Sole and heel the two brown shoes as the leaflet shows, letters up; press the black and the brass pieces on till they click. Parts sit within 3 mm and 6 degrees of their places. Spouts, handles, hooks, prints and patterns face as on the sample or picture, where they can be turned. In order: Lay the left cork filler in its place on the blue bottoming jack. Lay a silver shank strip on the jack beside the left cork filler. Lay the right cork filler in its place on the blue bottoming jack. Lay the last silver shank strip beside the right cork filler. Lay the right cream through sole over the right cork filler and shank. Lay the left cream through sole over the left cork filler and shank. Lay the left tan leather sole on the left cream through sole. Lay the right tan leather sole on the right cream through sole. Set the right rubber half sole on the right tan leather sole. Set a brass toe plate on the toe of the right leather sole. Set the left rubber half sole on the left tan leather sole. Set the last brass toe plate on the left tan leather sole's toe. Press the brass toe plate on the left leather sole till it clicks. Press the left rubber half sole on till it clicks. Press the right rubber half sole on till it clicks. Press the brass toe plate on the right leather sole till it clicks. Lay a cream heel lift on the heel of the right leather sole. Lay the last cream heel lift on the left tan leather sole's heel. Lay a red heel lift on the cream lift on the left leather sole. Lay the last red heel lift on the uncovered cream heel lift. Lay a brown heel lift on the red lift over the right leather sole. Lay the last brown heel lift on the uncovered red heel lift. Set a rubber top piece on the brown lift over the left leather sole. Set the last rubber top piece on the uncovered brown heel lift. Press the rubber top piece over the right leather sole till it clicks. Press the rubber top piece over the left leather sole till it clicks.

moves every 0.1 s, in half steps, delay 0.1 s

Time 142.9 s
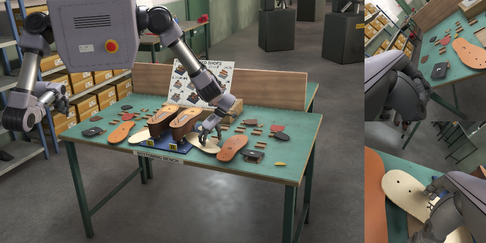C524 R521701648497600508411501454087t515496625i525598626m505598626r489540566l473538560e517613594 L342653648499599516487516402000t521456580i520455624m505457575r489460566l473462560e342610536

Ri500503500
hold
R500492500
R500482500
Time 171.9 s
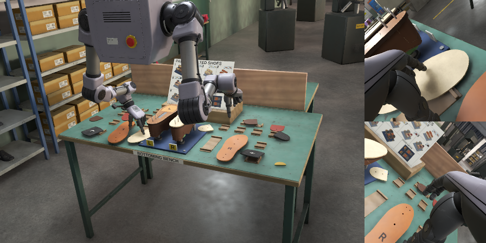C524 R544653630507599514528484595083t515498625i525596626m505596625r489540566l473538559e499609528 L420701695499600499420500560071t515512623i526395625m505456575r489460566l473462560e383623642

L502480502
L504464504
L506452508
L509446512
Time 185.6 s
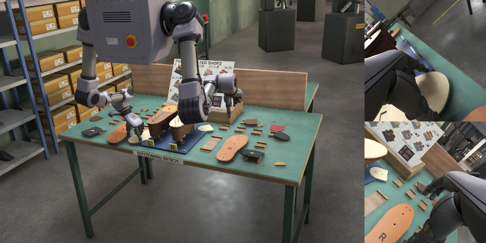C524 R544653630507599514528484595083t515498625i525596626m505596625r489540566l473538559e499609528 L419705676502600496421504561067t515509624i526398626m505456574r489460566l473462560e379623627

Lt500496500i500503500
Lt500496500i500504500
Lt500495500i500504500
Lt500499500i500501500
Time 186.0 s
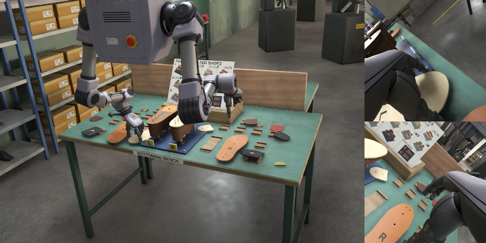C524 R544653630507599514528484595083t515498625i525596626m505596625r489540566l473538559e499609528 L419705676502600496421504561059t515503624i525402626m505456574r489460566l473462560e379623627

Lt500495501i500504501m500500499l500500499
Lt500491502i499509502m500500497r500500497l500500497
Lt500489502i499510502
Lt500490501i499510501m500500497r500500497
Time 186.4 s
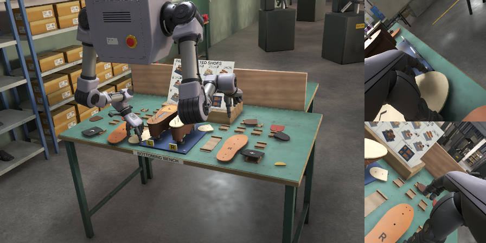C524 R544653630507599514528484595083t515498625i525596626m505596625r489540566l473538559e499609528 L419705676502600496421504561057t515501625i525403626m505456573r489460565l473462559e379623627

L500494502m500500497r500500497l500500498
L500488502m500500497l500500498
L500482502m500500497r500500497l500500498
L500478506m500500497r500499497l500500498
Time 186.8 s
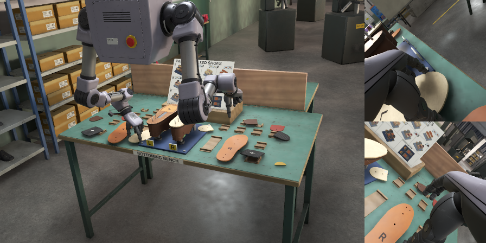C524 R544653630507599514528484595083t515498625i525596626m505596625r489540566l473538559e499609528 L419703676502600496421504561056t514501625i525404626m505456569r489460561l473462556e378623626

L499484520
L499492534t502490501m500500497r500499497l500499498
L500496546
L498500552m500500497r500499498l500499498
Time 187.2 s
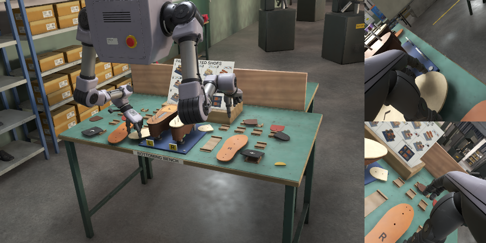C524 R544653630507599514528484595083t515498625i525596626m505596625r489540566l473538559e499609528 L418700680502600496421504561056t514501625i525404626m505456566r488459558l473462554e378623630

L498500556
L497500558
L498500556m500499499r500499500l500499499
L496498556
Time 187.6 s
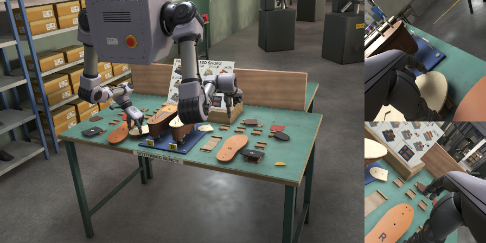C524 R544653630507599514528484595083t515498625i525596626m505596625r489540566l473538559e499609528 L418700692502600496421504561056t515501625i525404626m505456563r488458556l473461552e380623641

L496498556
L498500554
L500502548
L498504540t501492500i499509501
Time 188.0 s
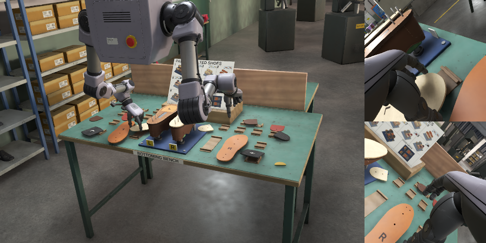C524 R544653630507599514528484595083t515498625i525596626m505596625r489540566l473538559e499609528 L417700704502600496421505561053t515499625i525406626m505455563r488457556l472460551e384621652

L499512526
L499520512t500493500
L500520502i499508500
L500516500t501493500
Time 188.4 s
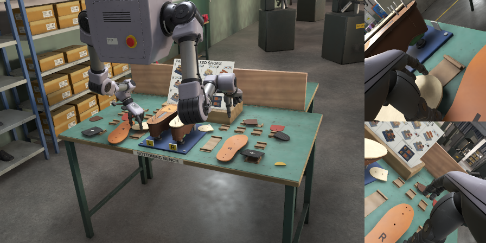C524 R544653630507599514528484595083t515498625i525596626m505596625r489540566l473538559e499609528 L417703710502600496421504561049t515496625i525408627m505455563r488457556l472460551e388619659

Lt499492500i500506500
Lt499491499i500506499
Lt498491499i500506499
Lt499490499i500507499
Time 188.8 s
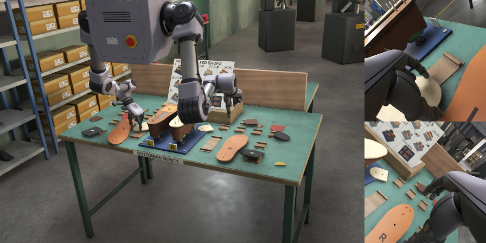C524 R544653630507599514528484595083t515498625i525596626m505596625r489540566l473538559e499610528 L416704710501600497421502561036t516488624i524418626m505455563r488457556l472460551e389619660

L502500500498500498500t499490499i499508499
hold
hold
Lt500497500
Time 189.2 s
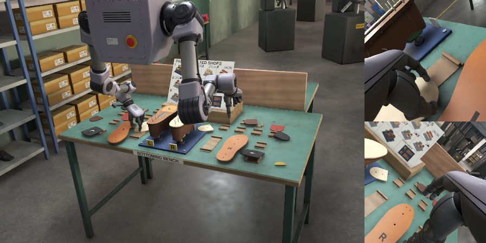C524 R544653630507599514528484595083t515498625i525596626m505596625r489540566l473538559e499609528 L417705710502600496421504561023t516479624i523426625m505455563r488457556l472460551e389619660

Lt500501501i500499501m500500501
Lt499512503i501488503m500501504r500501504l500501503
Lt499526502i502479502m500501506r500501506l501502507
Lt500528500i502478500m500502508r500502509l500501506
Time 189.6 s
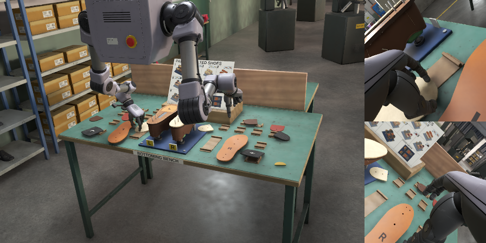C524 R544653630507599514528484595083t515498625i525596626m505596625r489540566l473538559e499609528 L417705710502600496421504561031t515484626i523420627m505456565r488458558l472461553e389619660

Lt500521497i502480497m500501507r500502507l500501505
Li501489498m500500506
Lt500505499i500495499m500499503l500501502
hold
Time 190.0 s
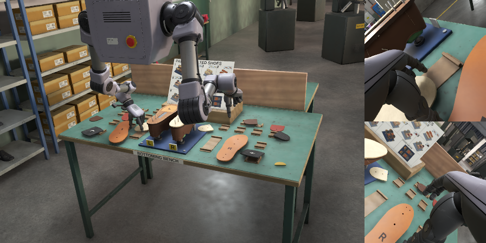C524 R544653630507599514528484595083t515498625i525596626m505596625r489540566l473538559e499609528 L417705710502600496421504561067t515509624i526397625m505457574r489460566l473462559e389619660

L500494502
L500478502
L502462504
L506450510
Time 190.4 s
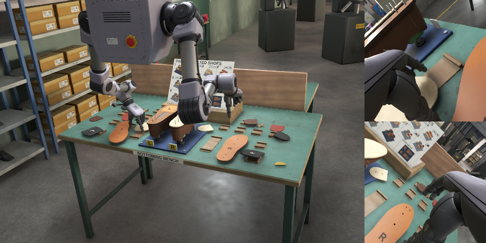C524 R545653630507599514528484595083t515498625i525596626m505596625r489540566l473538559e499609528 L417702710502600496421504561068t515510624i526398625m505457574r489460566l473463560e388619660

L509448512
L509454512
L506470508
L504486504
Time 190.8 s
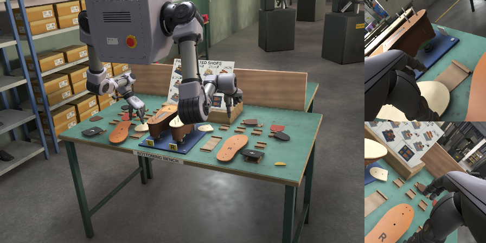C524 R544653630507599514528484595083t515498625i525596626m505596625r489540566l473538559e499609528 L419691713502600496421504561068t515510624i526398625m505457574r489460566l473463560e384619658

hold
L500500500
hold
hold
Li500499500m500499509
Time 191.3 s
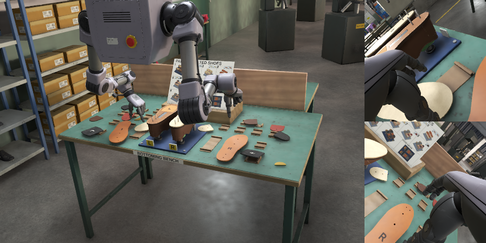C524 R544653630507599514528484595083t515498625i525596626m505596625r489540566l473538559e499609528 L419690713502600496421504561068t515510624i526398625m505457574r489460566l473463560e384619658

Lt500501499i500498499m500493529
Lt500502499i500497499m500466546
Lm500445540
Lm500450522
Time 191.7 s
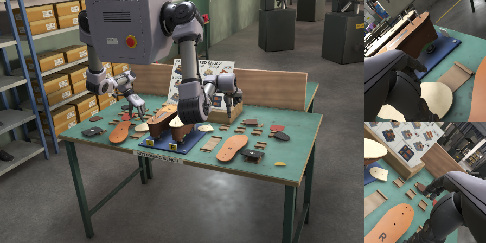C524 R544653630507599514528484595083t515498625i525596626m505596625r489540566l473538559e499609528 L419690713502600496421504561084t515511623i526396625m505428621r489460566l473463560e384619658

Lm500467504
Lm500485500
hold
L500500500500498500500t500494502i500502501m500503500
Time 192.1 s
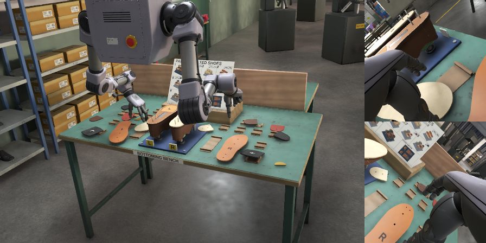C524 R544653630507599514528484595083t515498625i525596626m505596625r489540566l473538559e499609528 L419690713502600496421504561096t515512623i526395624m505395625r489460566l473463560e384619658

L498496502500488502500i500505501
L496490504500478502500
L494486506500466502500t500497501i500501500m500499500
L494482508498456500500t500493501i500501501m500502500r500500499l500500499
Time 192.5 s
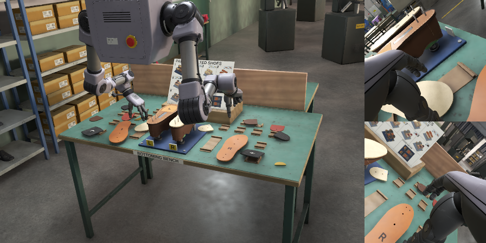C524 R544653630507599514528484595083t515498625i525596626m505596625r489540566l473538559e499609528 L418689713501600496415503552092t515506625i525400626m505399625r489460566l473463560e382619657

L492478508498444500500t500500499i500501500r500499500l500499500
L490476510498438502500t500499500i500503500m500502500r500500499
L490476510498436502500t500495501i500505500m500504500r500500498l500500498
L490474510498436500500t500505500i500497500m500498500r500501500l500501500
